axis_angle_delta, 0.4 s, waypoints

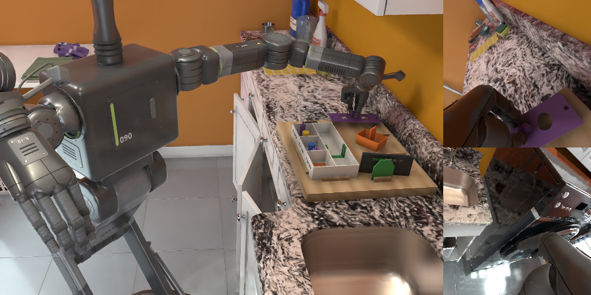R 350 -360 1265, 0 0 -100, 100 0 0, 96, tips 15 -12 123, 21 106 124, 4 106 125, -13 107 122, -28 104 102. L 304 765 991, 0 0 -100, 70 -72 0, 4, tips 14 -35 125, 21 -54 126, 3 -54 125, -10 -40 66, -21 -39 59. Base. Camera 819 -566 1663, -55 65 -52, 76 65 0

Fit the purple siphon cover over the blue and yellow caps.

right position: -0.1 0.0 0.0; rotation: 0.83 -0.56 -0.03 0.1
left position: -1.2 -7.3 3.9; rotation: 0.00 0.00 -1.00 26.3; gripper: 0.0; thumb: -0.1 -1.3 -0.4; index: -0.1 0.8 -0.3; middle: 0.1 0.6 -0.3; little: 0.0 0.0 0.0
base: 0.0 0.0 0.0
